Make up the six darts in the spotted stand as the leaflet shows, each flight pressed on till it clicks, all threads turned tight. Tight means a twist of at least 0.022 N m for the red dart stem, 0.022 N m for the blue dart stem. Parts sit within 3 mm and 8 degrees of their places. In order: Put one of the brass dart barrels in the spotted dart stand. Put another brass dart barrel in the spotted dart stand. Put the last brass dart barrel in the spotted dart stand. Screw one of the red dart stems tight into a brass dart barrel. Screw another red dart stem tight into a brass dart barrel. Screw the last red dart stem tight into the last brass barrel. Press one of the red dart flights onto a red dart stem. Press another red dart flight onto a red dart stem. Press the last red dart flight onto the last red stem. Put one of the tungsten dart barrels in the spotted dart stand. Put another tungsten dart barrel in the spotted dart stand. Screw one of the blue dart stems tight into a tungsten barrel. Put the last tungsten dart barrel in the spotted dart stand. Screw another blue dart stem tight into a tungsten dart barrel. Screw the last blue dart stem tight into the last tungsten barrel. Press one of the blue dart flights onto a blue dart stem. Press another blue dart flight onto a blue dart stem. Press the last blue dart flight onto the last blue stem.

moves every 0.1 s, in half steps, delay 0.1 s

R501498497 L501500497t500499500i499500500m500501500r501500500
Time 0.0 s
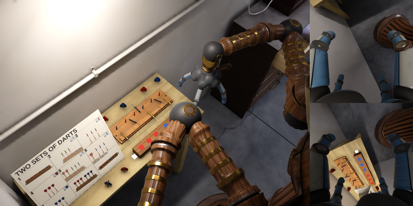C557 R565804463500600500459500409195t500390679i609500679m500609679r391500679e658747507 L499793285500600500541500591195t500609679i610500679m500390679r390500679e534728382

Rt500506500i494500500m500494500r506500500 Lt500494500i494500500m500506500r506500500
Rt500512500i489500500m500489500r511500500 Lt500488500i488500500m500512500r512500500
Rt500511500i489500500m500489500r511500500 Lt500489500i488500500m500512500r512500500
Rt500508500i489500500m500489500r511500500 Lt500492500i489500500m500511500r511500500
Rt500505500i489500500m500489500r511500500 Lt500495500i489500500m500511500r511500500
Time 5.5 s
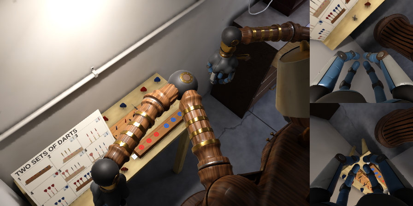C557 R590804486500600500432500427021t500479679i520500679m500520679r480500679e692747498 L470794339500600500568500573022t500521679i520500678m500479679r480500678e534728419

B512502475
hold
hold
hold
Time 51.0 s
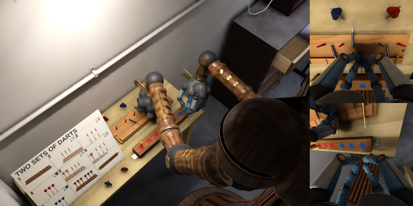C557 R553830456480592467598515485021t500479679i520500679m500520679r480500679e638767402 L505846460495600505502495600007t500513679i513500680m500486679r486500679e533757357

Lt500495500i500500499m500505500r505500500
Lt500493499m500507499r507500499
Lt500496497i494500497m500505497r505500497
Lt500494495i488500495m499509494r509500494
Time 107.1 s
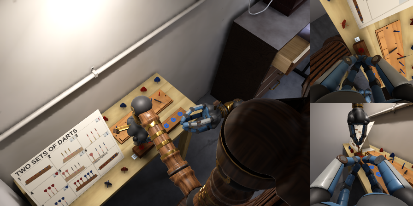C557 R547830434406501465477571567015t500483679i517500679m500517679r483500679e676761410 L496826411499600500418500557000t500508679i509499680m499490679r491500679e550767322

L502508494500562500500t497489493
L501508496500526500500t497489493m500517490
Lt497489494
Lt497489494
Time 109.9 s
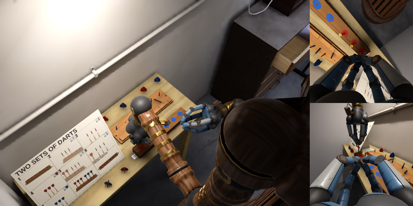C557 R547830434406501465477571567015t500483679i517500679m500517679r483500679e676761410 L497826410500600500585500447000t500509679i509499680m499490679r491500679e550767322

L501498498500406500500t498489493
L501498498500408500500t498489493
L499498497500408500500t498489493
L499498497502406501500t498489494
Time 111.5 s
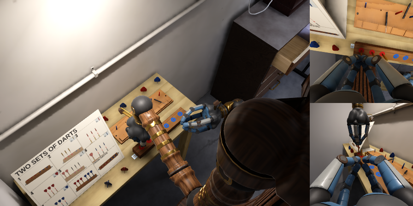C557 R547830434406501465477571567015t500483679i517500679m500517679r483500679e676761410 L497826411499600500496500600000t500508679i509499680m500490679r491500679e550767322

L501508496500596500500t498489494i485501491
L501508496500596500500t498489494
L501508496498596499500t498489493
L501508496498596499500t498489494
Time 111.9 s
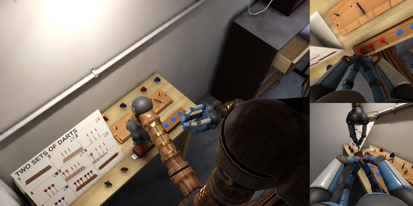C557 R547830434406501465477571567015t500483679i517500679m500517679r483500679e676761410 L497826411499600500562500578000t500508679i509500680m499490679r491500679e550767322

L501508496500596500500t498489494
L501508496500596500500t497489494
L501508496498596499500t497489494
L501508496498596499500t497489494
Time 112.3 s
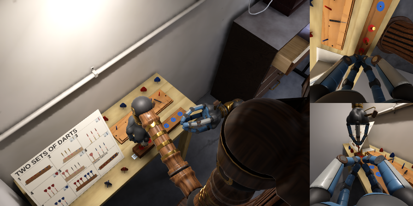C557 R547830434406501465477571567015t500483679i517500679m500517679r483500679e676761410 L496826411500600500598500518000t500508679i509500680m499490679r491500679e550767322

L501508496500596500500t497489493
L502508497500596500500t497489493
L502508497498594499500t497489493
L501508496498594499500t497489494i485500492
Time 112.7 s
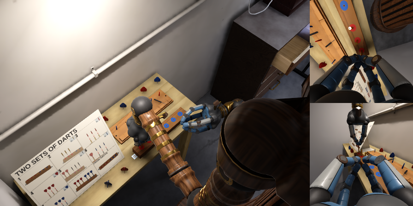C557 R547830434406501465477571567015t500483679i517500679m500517679r483500679e676761410 L497826411500600500586500450000t500508679i509500680m499490679r491500679e550767322

L501508496500596500500t497489494
L501508496500596500500t497489494
L502508497498596499500t497489493
L502508497498596499500t497489493
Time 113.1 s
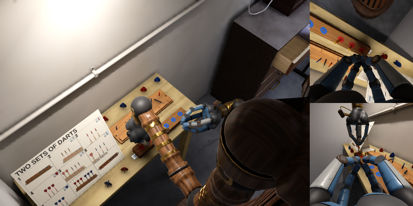C557 R547830434406501465477571567015t500483679i517500679m500517679r483500679e676761410 L496826411500600500532500405000t500508679i509499680m499490679r491500679e550767322

L501508496500596500500t497489494
L502508494500596500500t497489494
L502508494499596502500t497489494i485501491
L502508497499596502500t497489494
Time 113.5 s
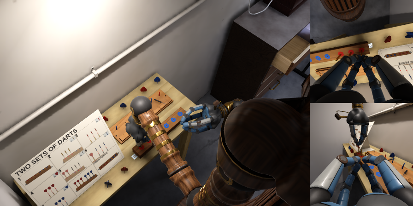C557 R547830434406501465477571567015t500483679i517500679m500517679r483500679e676761410 L496826411500600500462500407000t500508679i509499680m499490679r491500679e550767322

L502508497500596500500t497489494
L501508496498596499500t497489493i485500491
L502508494500596500500t497489493
L502508497500596500500t497489494
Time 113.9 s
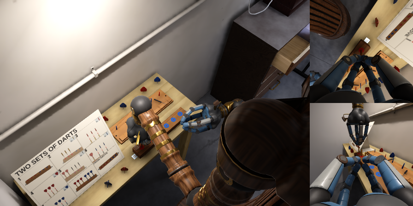C557 R547830434406501465477571567015t500483679i517500679m500517679r483500679e676761410 L496826411500600500411500455000t500508679i509499680m499490679r491500679e550767322

L503508495499596502500t497489494
L502508497499596502500t497489494
L502508497500594500500t497489493
L501508496500594500500t497489493
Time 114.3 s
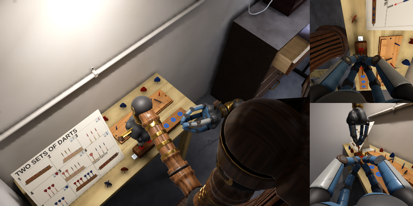C557 R547830434406501465477571567015t500483679i517500679m500517679r483500679e676761410 L496826411500600500403500524000t500508679i509499680m499490679r491500679e550767322

L502508494500596500500t497489494
L502508494500594500500t497489494
L502508497500564500500t497489494
L502508497500526500500t497489494
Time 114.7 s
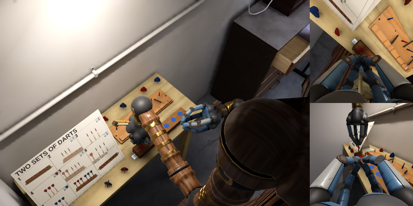C557 R547830434406501465477571567015t500483679i517500679m500517679r483500679e676761410 L496826411500600500435499576000t500508679i509499680m499490679r491500679e550767322

Lt497489493
Lt497489493
Lt497489493
L502502494t497489494
L502496494498500499500t497489494
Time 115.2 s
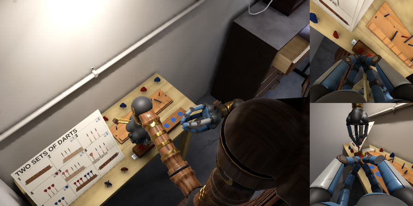C557 R547830434406501465477571567015t500483679i517500679m500517679r483500679e676761410 L496826411499600500436499577000t500508679i509499680m499490679r491500679e550767322

L502496497500470500500t497489494
L501496498500432500500t497489493i485501491
L501498498500412500500t497489493
L501498498500406500500t497489493
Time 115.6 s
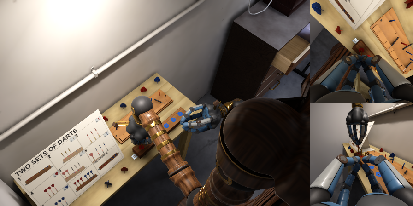C557 R547830434406501465477571567015t500483679i517500679m500517679r483500679e676761410 L497826411500600500414500552000t500508679i509500680m499490679r491500679e550767322

L501498498500406500500t497489494
L499498497500406500500t497489494
L499500497500408500500t497489494
L499500497500408500500t497489493
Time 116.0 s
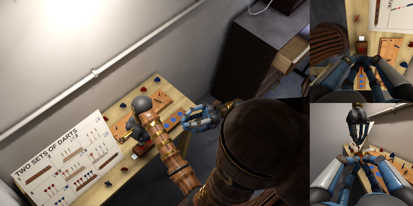C557 R547830434406501465477571567015t500483679i517500679m500517679r483500679e676761410 L497826411500600499402500482000t500509679i509500680m499490679r491500679e550767322

L501498498500406500500t497489493
L501498498500406500500t497489493
L499500497502408501500t497489494
L499500497502408501500t497489494
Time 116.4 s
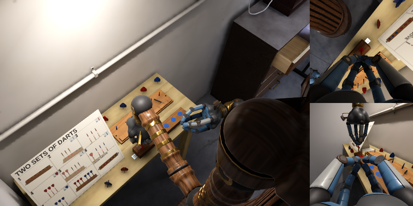C557 R547830434406501465477571567015t500483679i517500679m500517679r483500679e676761410 L497826411500600499437499422000t500509679i509500680m499490679r491500679e550767322

L501498496501406498500t497489494
L499498497501406498500t497489493i485500491
L499500497500408500500t497489493
L501500498500408500500t497489493
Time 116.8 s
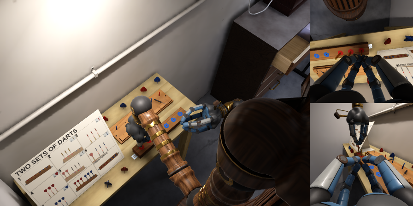C557 R547830434406501465477571567015t500483679i517500679m500517679r483500679e676761410 L496826411500600500504500400000t500509679i509500680m499490679r491500679e550767322

L501498498500408500500t497489494
L501498498500406500500t497489494
L501498498500406500500t497489494
L499500497500408500500t497489493
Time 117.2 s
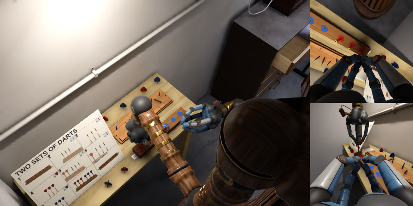C557 R547830434406501465477571567015t500483679i517500679m500517679r483500679e676761410 L497826411500600500568500427000t500509679i509500680m499490679r491500679e550767322

L499500497502408501500t497489493
L502498497502406501500t497489493
L502498497501406498500t497489494
L499498497501408498500t497489494
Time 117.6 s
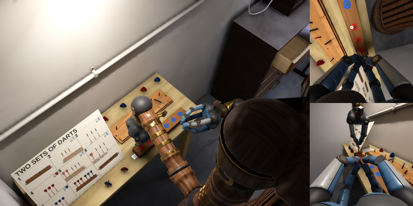C557 R547830434406501465477571567015t500483679i517500679m500517679r483500679e676761410 L497826411500600500599500490000t500509679i509500680m499490679r491500679e550767322

L499500497500408500500t497489494
L501500498500408500500t497489493
L501498498502406501500t497489493
L499498497502406501500t497489493
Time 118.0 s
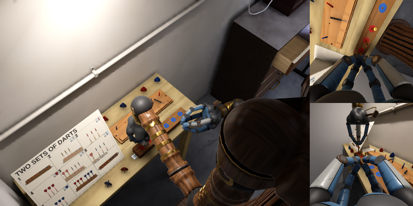C557 R547830434406501465477571567015t500483679i517500679m500517679r483500679e676761410 L497826411500600500577500564000t500509679i509500680m499490679r491500679e550767322

L501498496500408500500t497489494
L501500496500410500500t497489494
L501504498500438500500t497489494
L501510498500478500500t497489493m501517490
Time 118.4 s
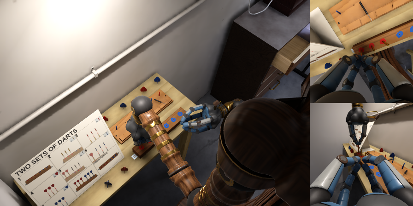C557 R547830434406501465477571567015t500483679i517500679m500517679r483500679e676761410 L497826411500600500528500596000t500509679i509500680m499490679r491500679e550767322

L499508497500528500500t497489493
L501508496500572500500t497489493
L501508496500592500500t497489494m500517490
L501508496500596500500t497489494
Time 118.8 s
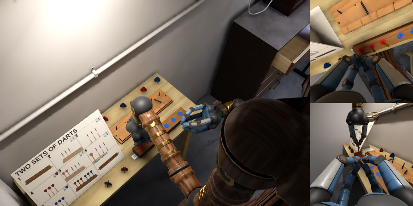C557 R547830434406501465477571567015t500483679i517500679m500517679r483500679e676761410 L497827411500600500555500584000t500508679i509500680m500490679r491500679e550767322

L501508496500596500500t497489494
L501508496500596500500t497489494
L501508496498596499500t497489494
L501508496498596499500t497489493
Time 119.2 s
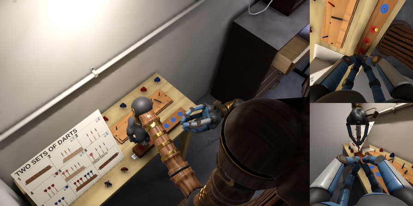C557 R547830434406501465477571567015t500483679i517500679m500517679r483500679e676761410 L497827411500600501596500527000t500509679i509500680m500490679r491500679e550767322

L499508497500596500500t497489493
L501508496500596500500t497489494
L502508497500596500500t497489494
L502508497498596499500t497489494
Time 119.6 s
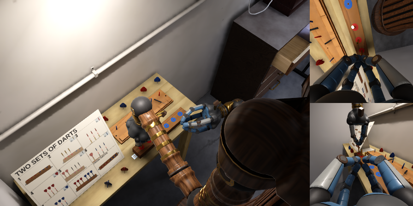C557 R547830434406501465477571567015t500483679i517500679m500517679r483500679e676761410 L496827411500600501590500457000t500509679i509500680m500490679r491500679e550767322

L501508496498596499500t497489494
L501508496500596500500t497489494
L501508496500596500500t497489494
L501508496499596502500t497489493
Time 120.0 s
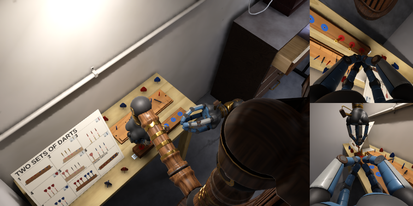C557 R547830434406501465477571567015t500483679i517500679m500517679r483500679e676761410 L496827411500600501540500408000t500508679i509499680m499490679r491501679e550767322

L501508496499596502500t497489493r516498490
L502506497500596500500t497489494i486502492r516497490
L502506497498596499500t497490494i486503492m503517490
L501508496498596499500t497490494i486504492r516496490
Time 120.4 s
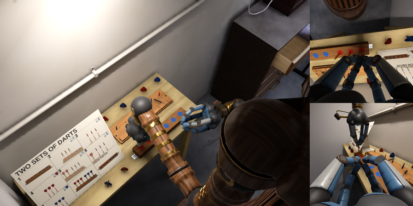C557 R547830434406501465477571567015t500483679i517500679m500517679r483500679e676761410 L496827411500600500461500408000t500508679i509497679m497490679r491502679e550767322

L501508496500596500500t497490494m505517490r516495490
L502506494500594500500t497490494i486506492r516494490
L503506495499596502500t497490494
L502508497499596502500t497490494i485507491m507516490r515493490
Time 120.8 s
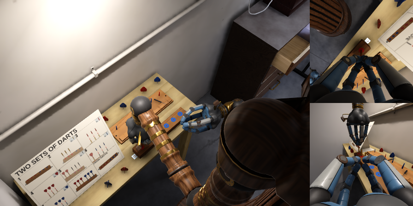C557 R547830434406501465477571567015t500483679i517500679m500517679r483500679e676761410 L496827411500600500410500456000t500508679i509497679m496490679r491502679e550767322

L501506496500596500500t497490494
L501506496500596500500t497490494i485508491r515492490
L501506496500596500500t497490494m508516490r515492491
L503506495500596500500t497490494r515491491
